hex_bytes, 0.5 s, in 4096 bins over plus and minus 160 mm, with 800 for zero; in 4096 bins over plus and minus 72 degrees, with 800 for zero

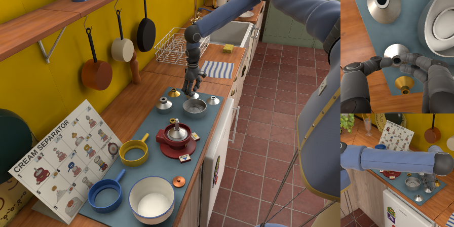R 92 860 1212, 0 100 1, -62 1 -79, 16, tips 0 -22 159, 15 16 160, -15 17 160. Base. Camera 1819, -3 64 77, 100 5 0

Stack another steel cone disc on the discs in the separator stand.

8DAA03409807808800FDB80081C7F78007E97F68007E97F7800800800
